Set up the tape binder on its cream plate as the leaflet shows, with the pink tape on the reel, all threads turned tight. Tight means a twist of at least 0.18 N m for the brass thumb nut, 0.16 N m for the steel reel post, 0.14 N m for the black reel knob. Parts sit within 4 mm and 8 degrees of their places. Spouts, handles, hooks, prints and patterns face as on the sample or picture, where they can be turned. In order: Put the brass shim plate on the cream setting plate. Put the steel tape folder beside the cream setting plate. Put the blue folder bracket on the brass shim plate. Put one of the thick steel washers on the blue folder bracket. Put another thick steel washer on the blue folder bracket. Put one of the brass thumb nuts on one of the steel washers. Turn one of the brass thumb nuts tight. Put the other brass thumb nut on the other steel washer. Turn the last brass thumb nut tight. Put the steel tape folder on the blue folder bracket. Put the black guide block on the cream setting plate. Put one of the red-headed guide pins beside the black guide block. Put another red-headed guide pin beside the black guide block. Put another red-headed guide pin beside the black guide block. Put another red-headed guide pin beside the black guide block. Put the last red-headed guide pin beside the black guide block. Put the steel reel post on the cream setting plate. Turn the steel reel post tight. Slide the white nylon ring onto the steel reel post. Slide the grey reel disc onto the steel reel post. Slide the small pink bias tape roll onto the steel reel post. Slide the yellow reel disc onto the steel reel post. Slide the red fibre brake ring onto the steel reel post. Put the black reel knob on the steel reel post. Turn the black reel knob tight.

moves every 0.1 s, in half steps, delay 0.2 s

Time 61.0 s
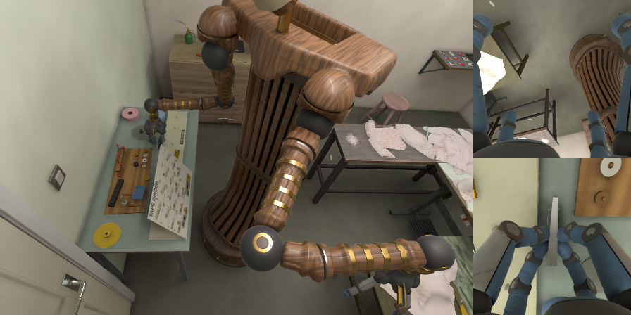C552 R403824521499600493422504562012t500485677i516504677m503517676r486497676e507743538 L631716296500600500409500459195t500610679i610500679m500390679r390500679e528657301

Rt503514491
R501500503497500501500t503514491
R501500503494502499500t503514491
R501500503494504499500t503514491m489482489
R500500500494504499500t503514491
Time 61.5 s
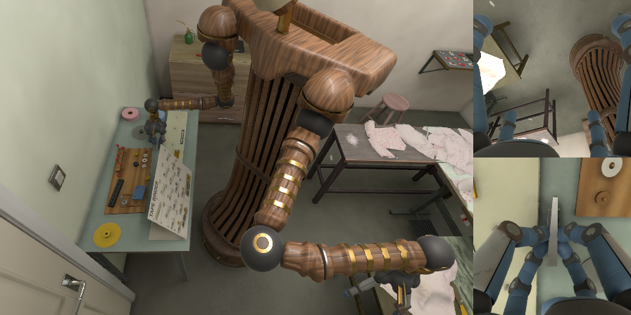C552 R403824521499600492421504562012t500485677i516504677m503517676r486497676e507743538 L631716296500600500409500459195t500610679i610500679m500390679r390500679e528657301

R502502501496504498500t503514491
R502506501498502499500t503514491
R501506503t503514491
R501506503t503514491
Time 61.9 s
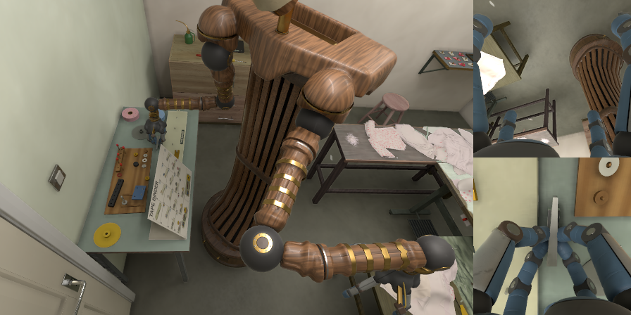C552 R403824521500599488423507564012t500485677i516504677m503517676r486496676e507743537 L631716296500600500409500459195t500610679i610500679m500390679r390500679e528657301

Rt503514491m488482489
R502500501t503514491
Rt504514491
Rt504514491
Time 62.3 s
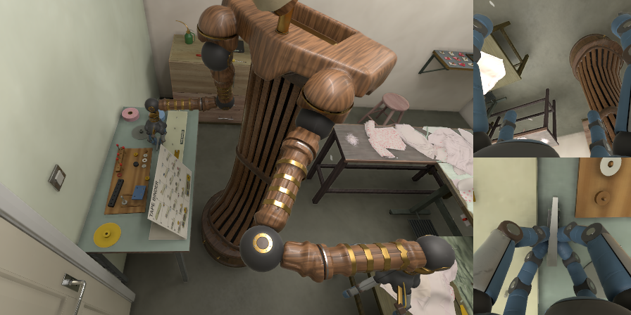C552 R403825521500599488423507564012t500485677i516504677m503517676r486496676e507743537 L631716296500600500409500459195t500610679i610500679m500390679r390500679e528657301

Rt503512493i479489487m494485491r514511492
Rt501505497i492496496m496494497r505504497
R502498501t500499500i501500500m500501500r499500500
Rt500499500
R501496503t500498500i501499500m499502500r498501500
